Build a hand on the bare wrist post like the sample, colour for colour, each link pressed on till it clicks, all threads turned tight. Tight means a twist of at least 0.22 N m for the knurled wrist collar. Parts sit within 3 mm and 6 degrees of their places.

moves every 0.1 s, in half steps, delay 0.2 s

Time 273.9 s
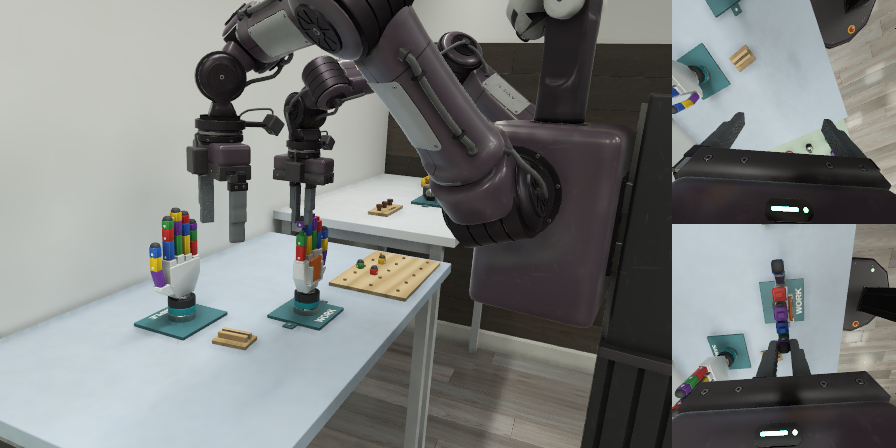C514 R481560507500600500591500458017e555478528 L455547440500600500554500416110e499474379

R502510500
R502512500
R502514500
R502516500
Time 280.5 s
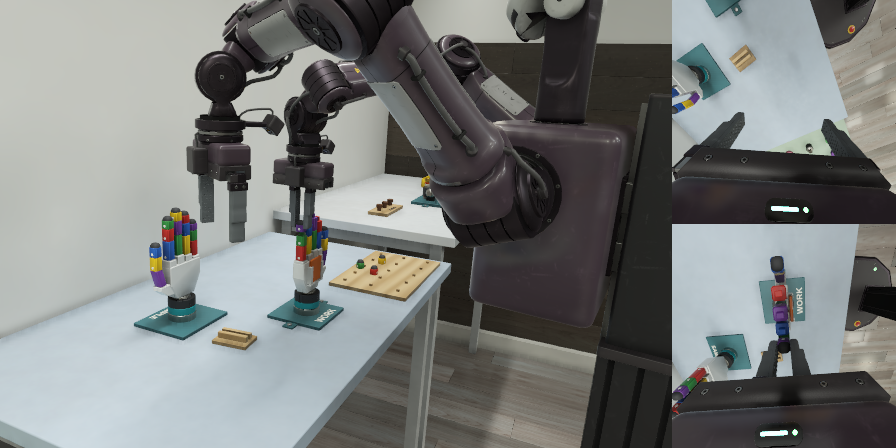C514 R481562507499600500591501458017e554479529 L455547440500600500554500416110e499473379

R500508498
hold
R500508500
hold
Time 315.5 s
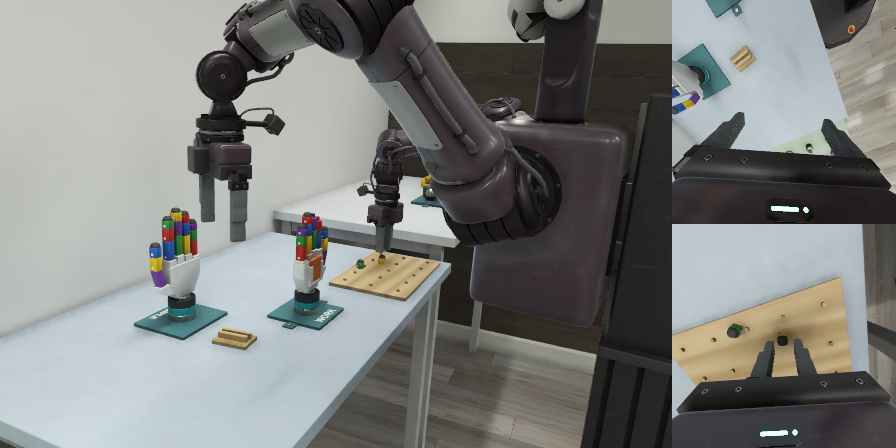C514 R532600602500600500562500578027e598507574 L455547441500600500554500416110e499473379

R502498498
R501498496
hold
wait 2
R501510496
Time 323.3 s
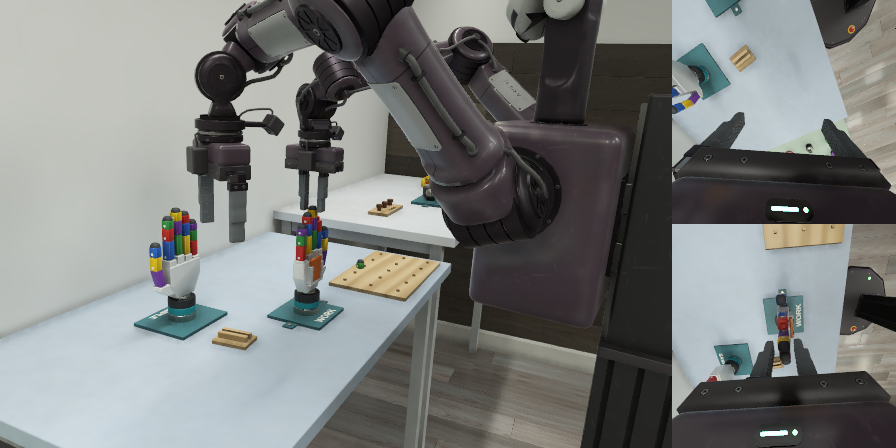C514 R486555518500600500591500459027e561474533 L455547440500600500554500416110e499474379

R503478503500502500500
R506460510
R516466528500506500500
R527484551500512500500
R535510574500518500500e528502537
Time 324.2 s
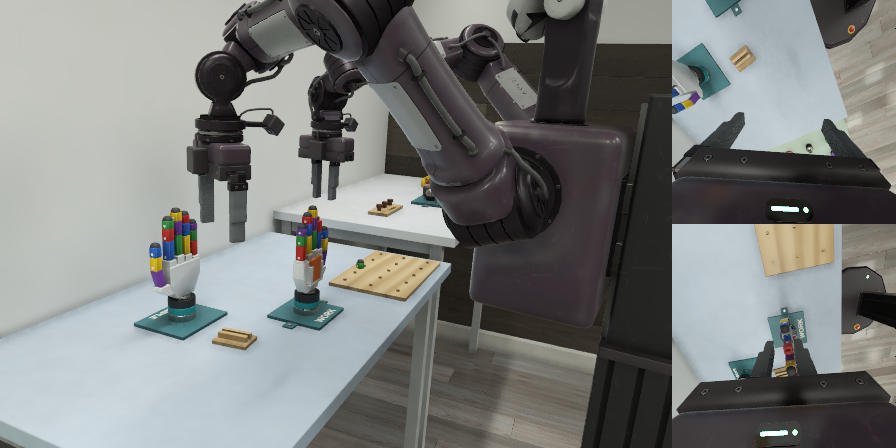C514 R492553533500600500585500447027e569473540 L455547440500600500554500416110e499474379

R537562580500524500500
R538564578500524500500
R536564578502524500500
R536566578502524500500e518550545
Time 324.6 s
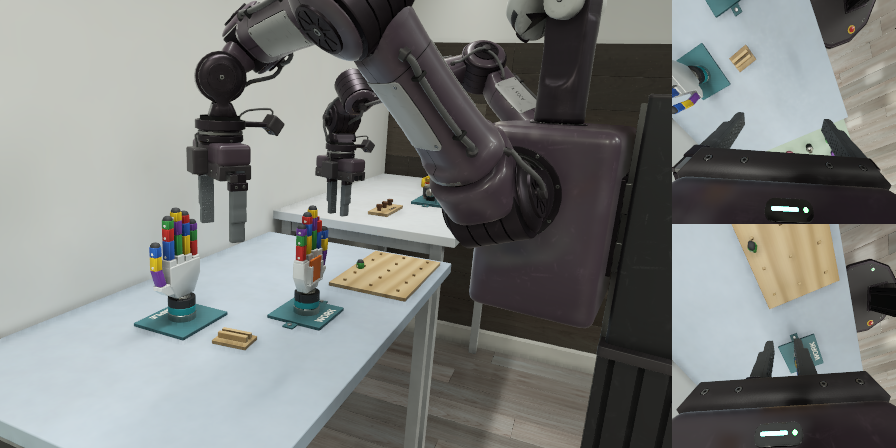C514 R500566552500600500573500431027e575480552 L455547440500600500554500416110e499474379

R536568578500524502500e518554545
R536568576500524500500e517560541
R536568574502524500500e514560536
R535568572500520500500e513560532
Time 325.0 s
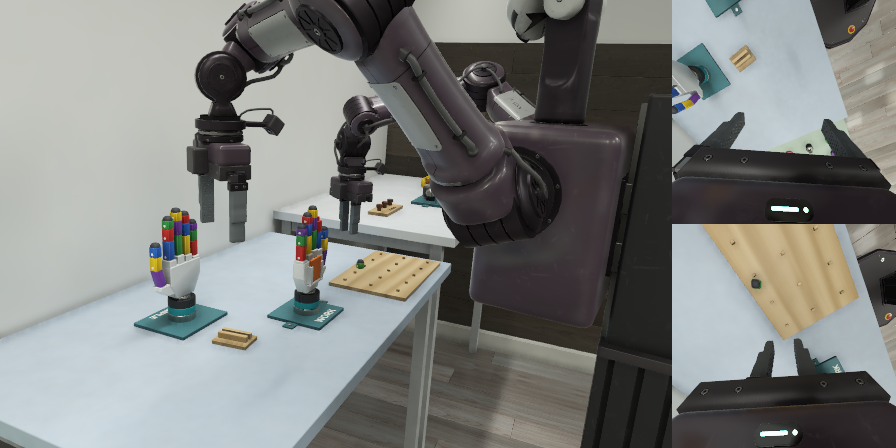C514 R508581569500600500559500419027e580490562 L455547440500600500554500416110e499474379

R532562569500514500500e507550522
R525550553502508500500e505542515
R515532532e502534511
R509514514e499522506
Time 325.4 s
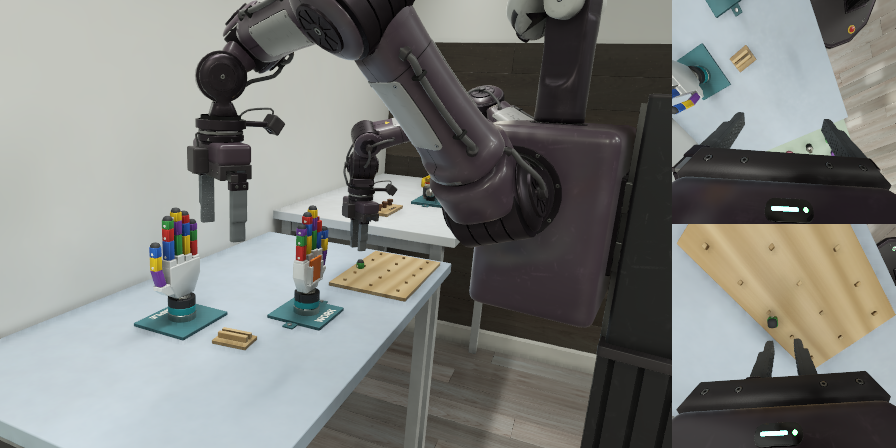C514 R515596585500600499546499411027e584502569 L455547441500600500554500416110e499474379

R503502503500500500500
hold
hold
hold
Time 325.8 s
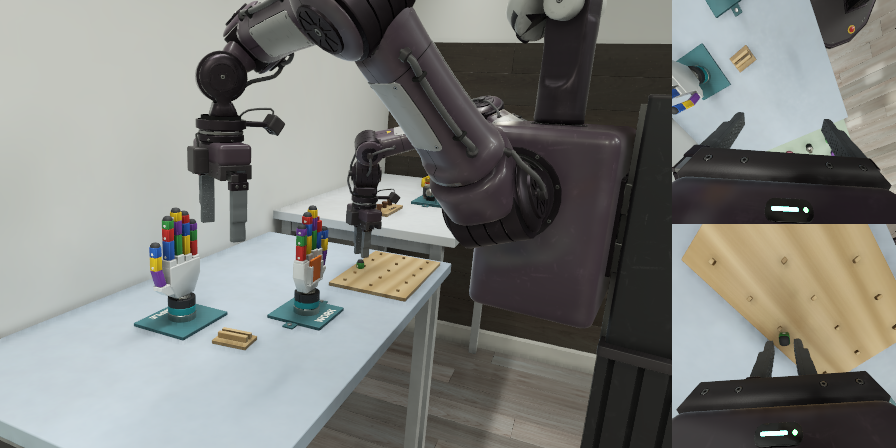C514 R517601590500600500545500411027e585507571 L455547441500600500554500416110e499474379

hold
R501498496
hold
R501498496
hold
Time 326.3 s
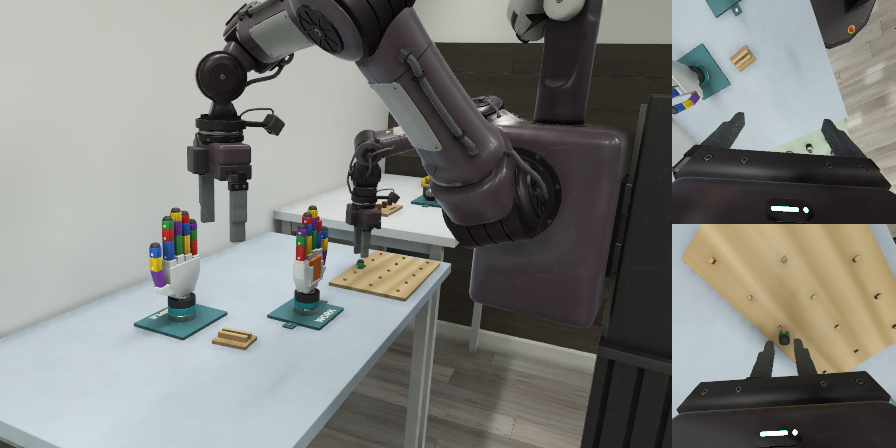C514 R517601590500600500545500411027e585506571 L455547441500600500554500416110e499474379

hold
hold
R500512498
R500524498500498500500
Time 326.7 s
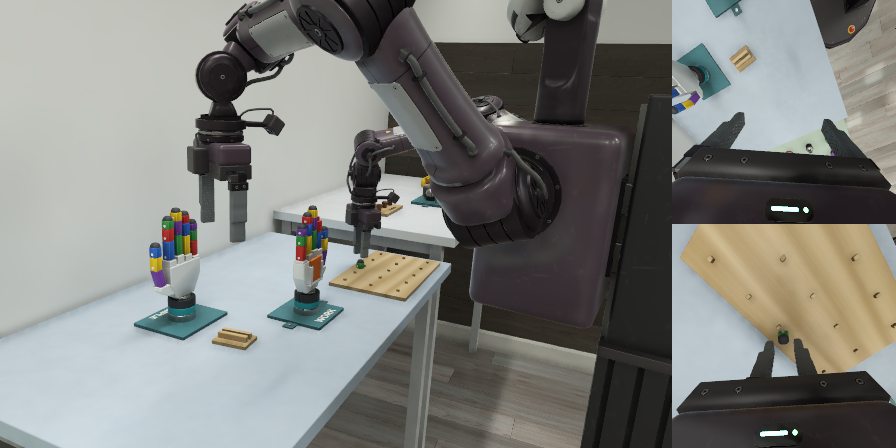C514 R516601590500600500545500411027e585506571 L455547440500600500554500416110e499474379

R502530500
R502530500500498500473
R502522498
R502510498
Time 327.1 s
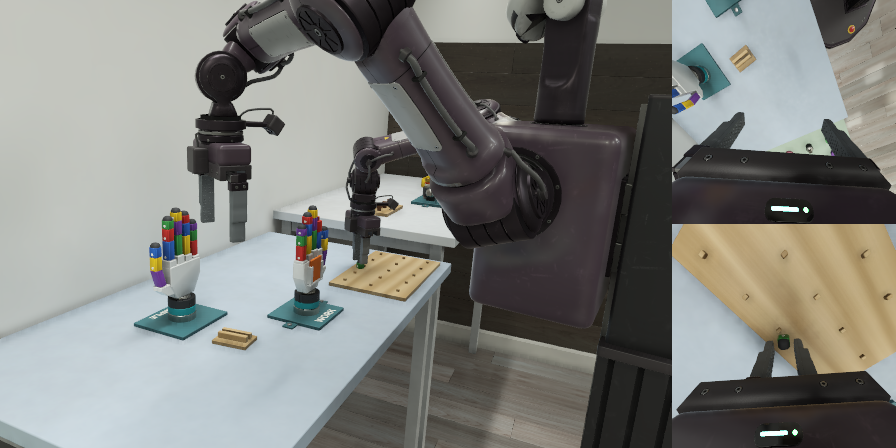C514 R516606590500600500546500411027e584509571 L455547440500600500554500416110e499474379

hold
hold
hold
hold
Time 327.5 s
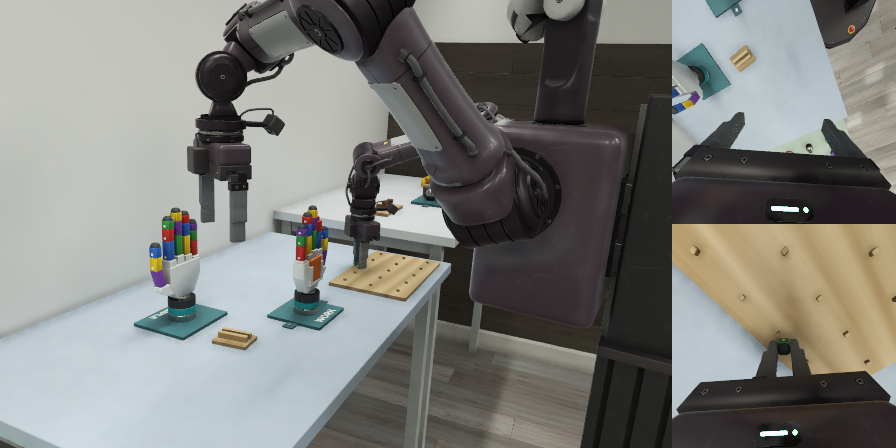C514 R516608590500600500546500411017e583510572 L455547440500600500554500416110e499474379

hold
R500478498
R499456494
R494434480500492500500
R488420464500482500500
R481418448500478500500
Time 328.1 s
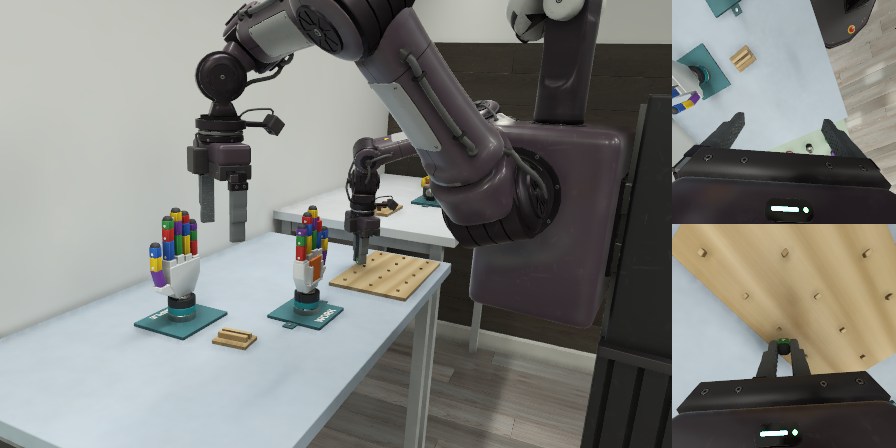C514 R516604589500600500546500411017e584508571 L455547441500600500554500416110e499474379

R477422439500478500500
R472428432500476500500e477456476
R471434430500476500500e470448469
R472438426500478500500e470446462
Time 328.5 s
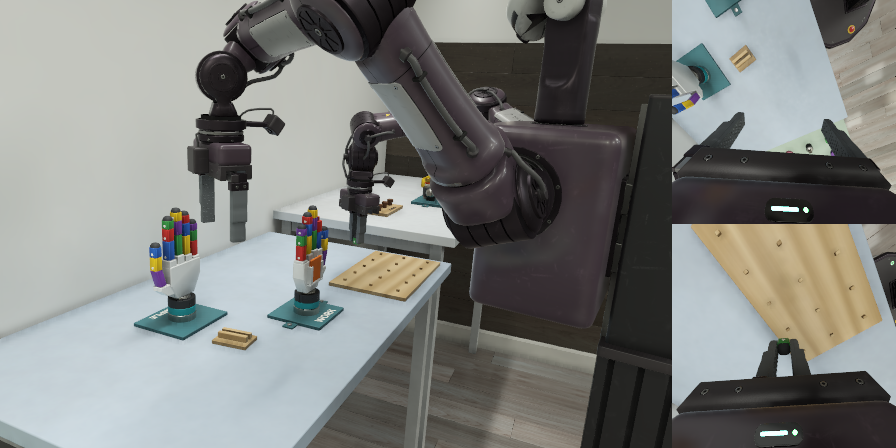C514 R512587579500600500559500419017e584500569 L455547440500600500554500416110e499474379

R470440423500478500500e469450458
R468442423500476500500e466460459
R467446421498476500500e465460455
R467450419498476500500e464458449
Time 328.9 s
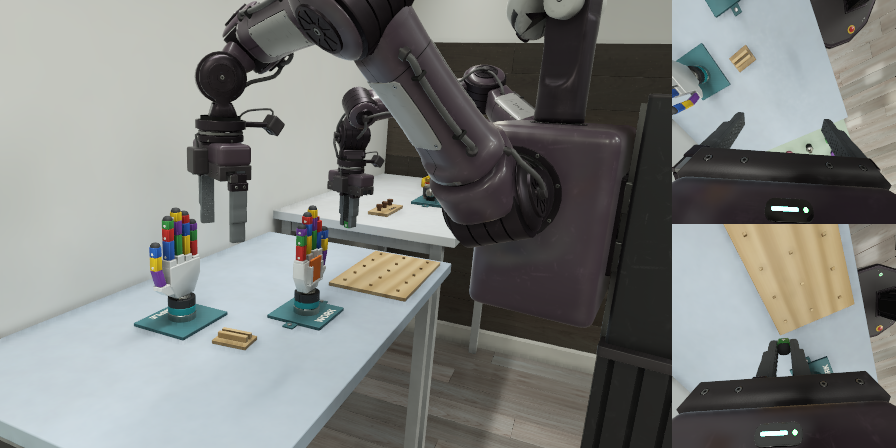C514 R505573563500600501572501431017e579489561 L455547440500600500554500416110e499474379

R467452419500478500500e464466449
R468456417500478500500e463474448
R466460414500478500500e465470439
R466466416500482502500e465474439
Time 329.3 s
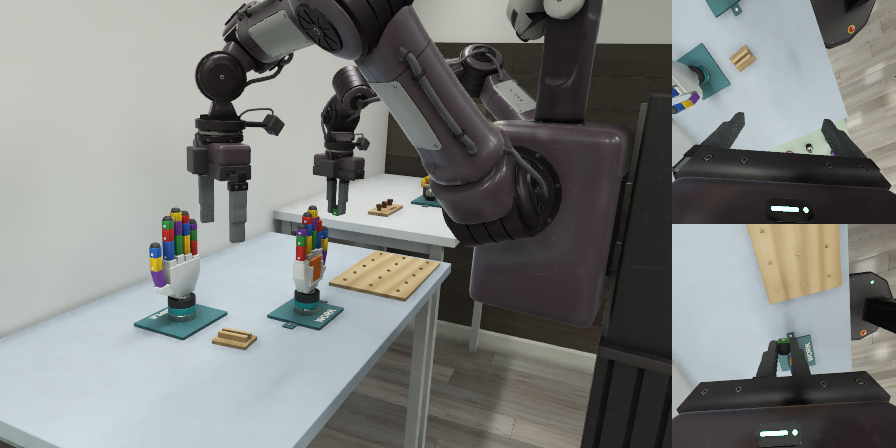C514 R497562545500600500584500445017e572480551 L455547440500600500554500416110e499474379

R470476423500486500500
R478492444
R488508464
R497508485498500502500
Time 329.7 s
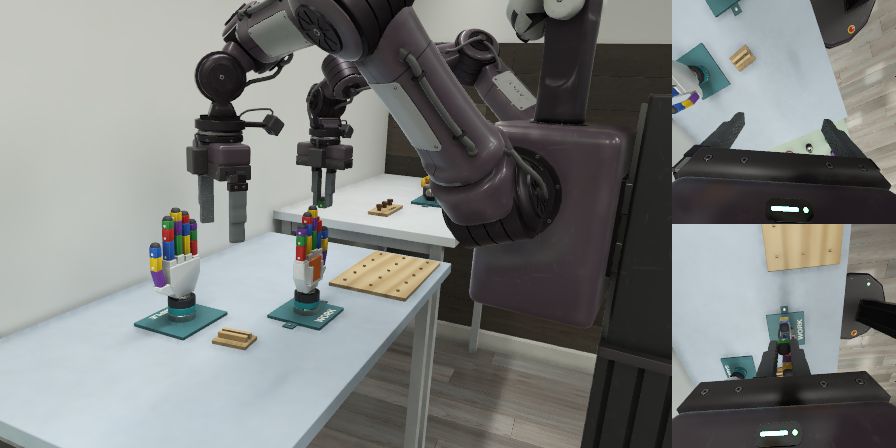C514 R490555527500600501590500457017e565474538 L455547440500600500554500416110e499474379

hold
R504498501
hold
R502500500
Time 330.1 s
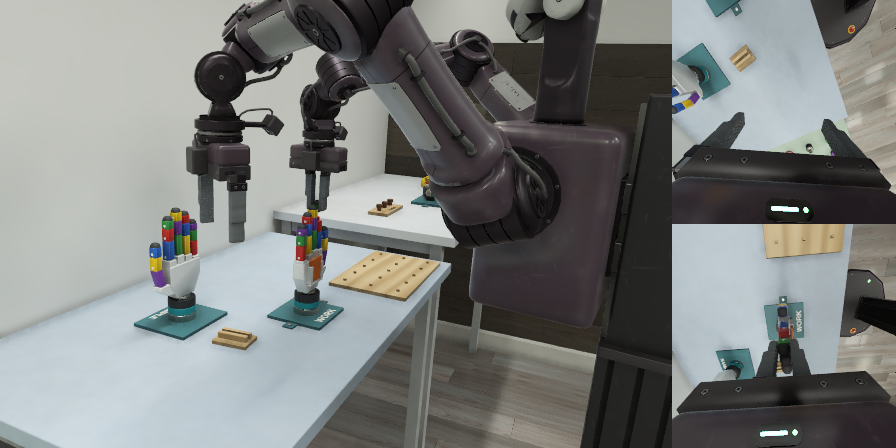C514 R488556522500600500591500458017e563475537 L455547440500600500554500416110e499474379

R502508500
R503514503
R505514503
R504510501
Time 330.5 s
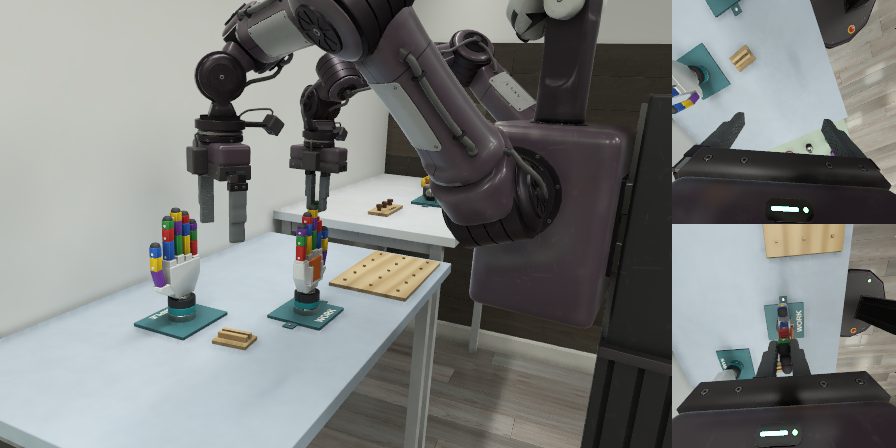C514 R487556522500600500591500458017e563476537 L455547440500600500554500416110e499474379

R502508498
R502508498
hold
R502506500
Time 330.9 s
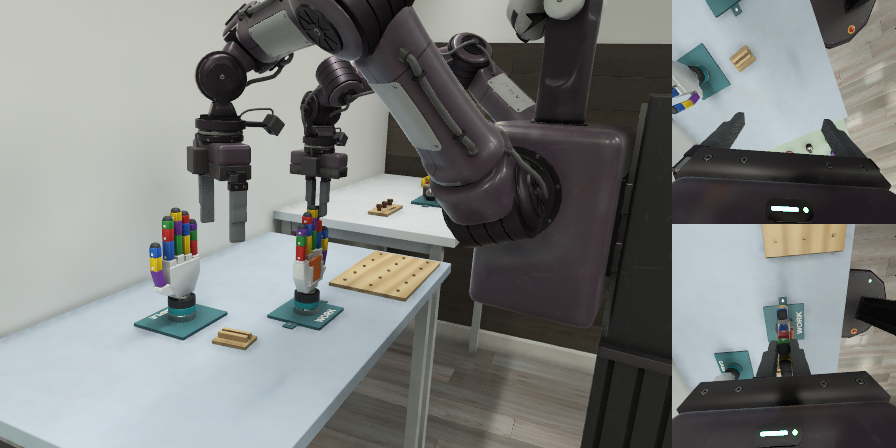C514 R488559523500600500591500458017e562477538 L455547440500600500554500416110e499474379

hold
hold
R502516498
R500526498
R500532498
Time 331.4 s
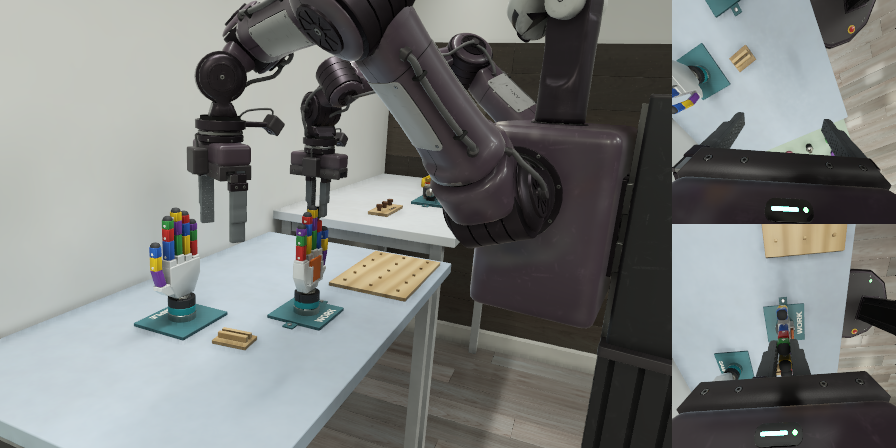C514 R488559523500600500591500458017e562477538 L455547440500600500554500416110e499474379

R502536498
R502530498
hold
hold
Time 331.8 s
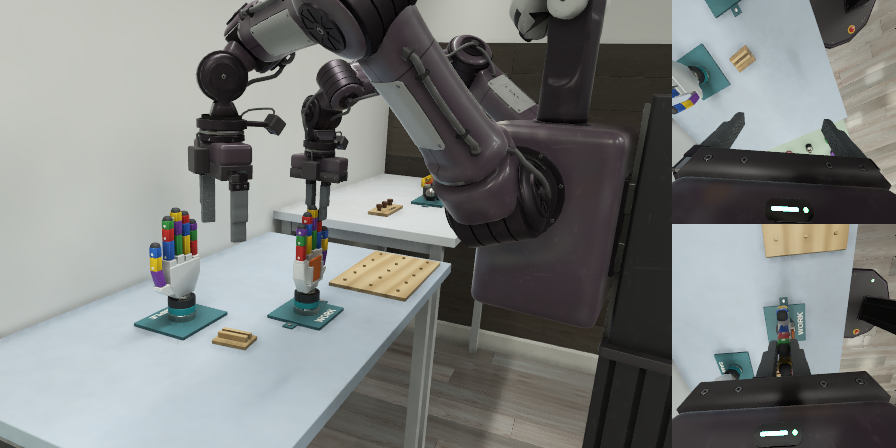C514 R488561523499600501591501458017e561478539 L455547440500600500554500416110e498474379

R502514498498500498510
R502502498
R502498498
R502498498
hold
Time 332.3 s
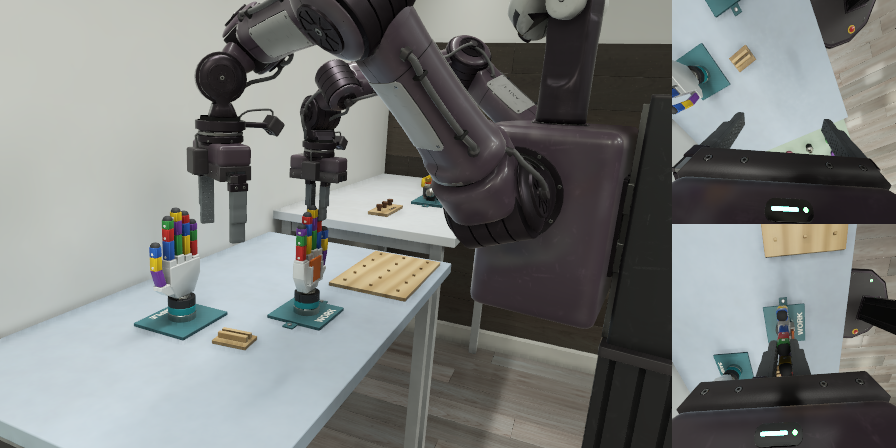C514 R488561523500600500591500458017e561478539 L455548440500600500554500416110e498474379

hold
hold
hold
hold
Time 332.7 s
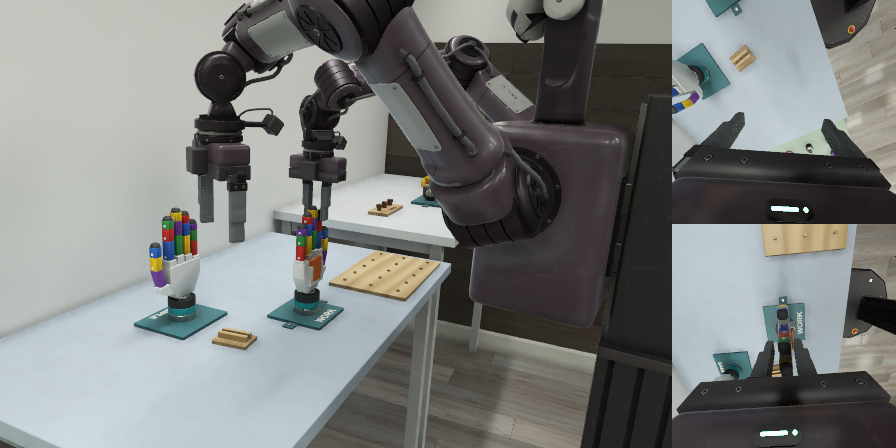C514 R487561522500600500591500458027e561478539 L455547440500600500554500416110e499474379

hold
R505500503
hold
hold
hold
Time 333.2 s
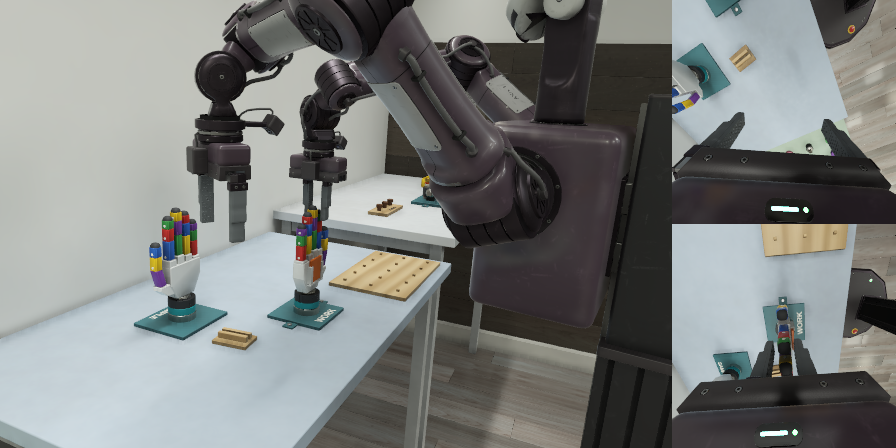C514 R488561523500600500591500458027e562478539 L455547440500600500554500416110e499474379

R504478501
R504456501e507478479
R508436502
R515426507500500500540e519466471
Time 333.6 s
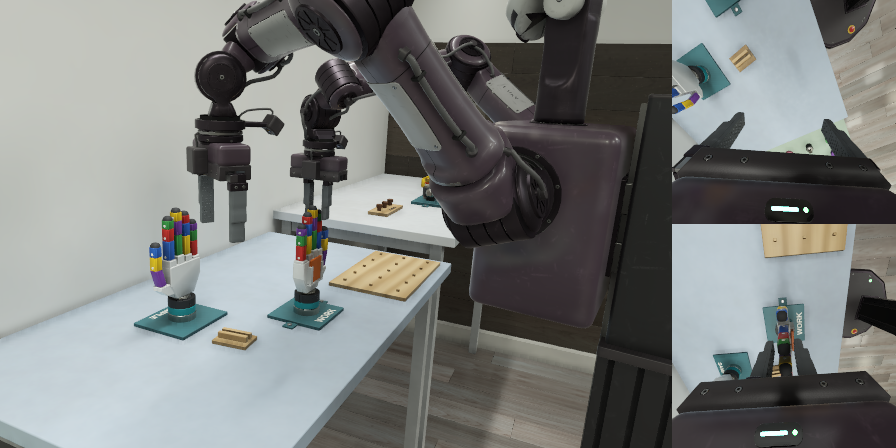C514 R488559523500600500591500458027e562477539 L455547440500600500554500416110e499474379

R532442524500500500540e531470489
R549464538500500500540e546478515
R568482554500500500540e558488534
R578490563500500500540e568492542
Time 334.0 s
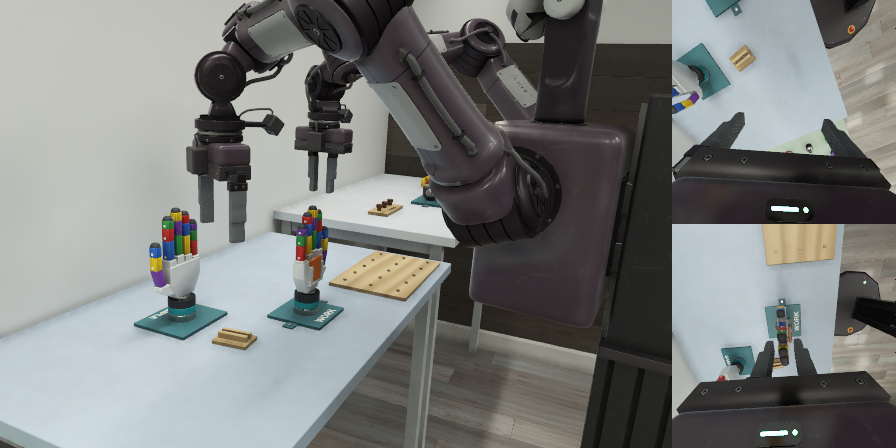C514 R491545525500600500591500458032e568470535 L455547440500600500554500416110e499474379

R584494564500500500540
R582494564500500500540
R578494561500500500535
R573494556
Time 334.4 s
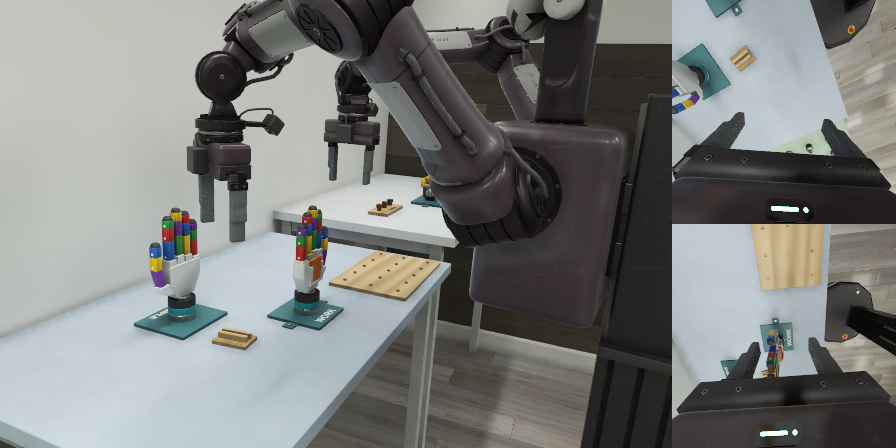C514 R507543538499600500591500458075e584467544 L455547441500600500554500416110e499474379

R558496544
R537496529e524498501
R520498513
hold
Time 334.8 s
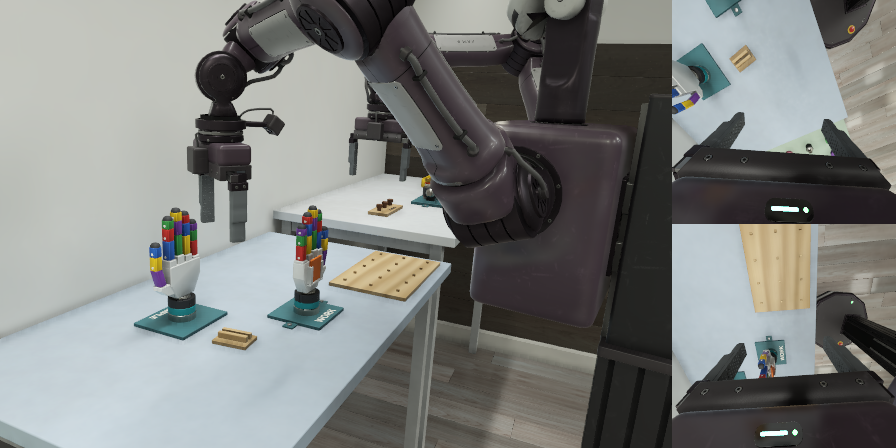C514 R522542550499600500591501458110e598469550 L455547440500600500554500416110e499474379

hold
hold
hold
hold
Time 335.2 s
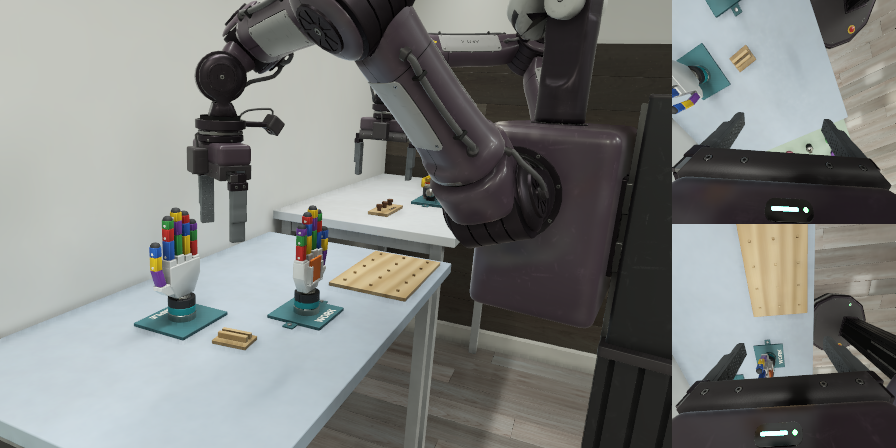C514 R524542552499600500591500458110e601468550 L455547440500600500554500416110e499474379

hold
R500498498
hold
hold
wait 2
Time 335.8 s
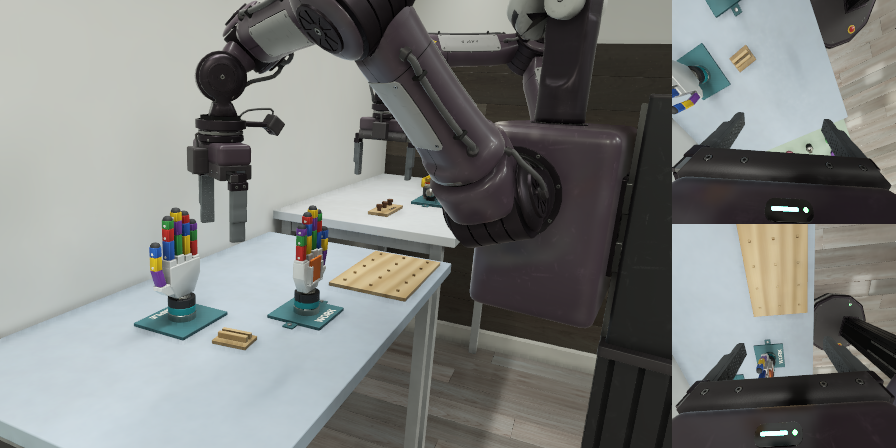C514 R524541552500600500591500458110e600468550 L455547440500600500554500416110e499474379

hold
hold
hold
hold
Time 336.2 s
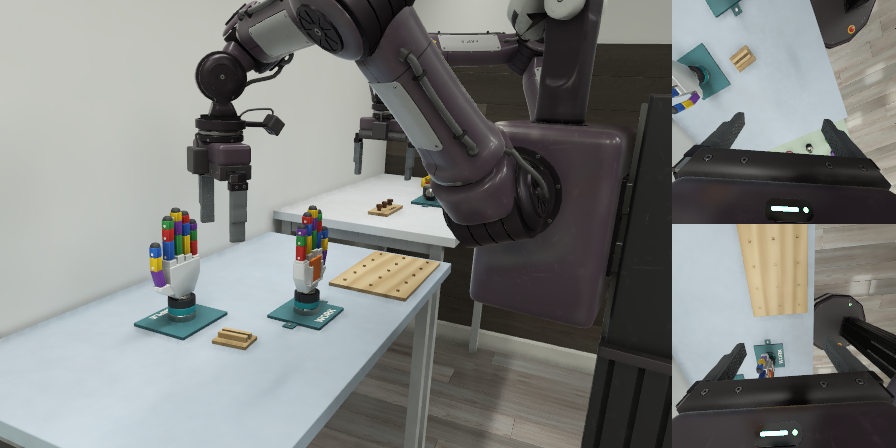C514 R524541552500600500591500458110e600468550 L455547440500600500554500416110e499474379

hold
hold
hold
hold
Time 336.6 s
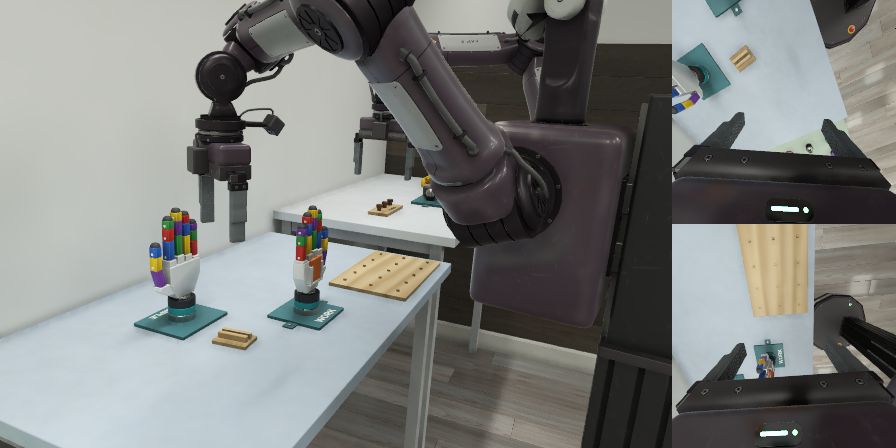C514 R524541552500600500591500458110e600468550 L455547440500600500554500416110e499474379

done
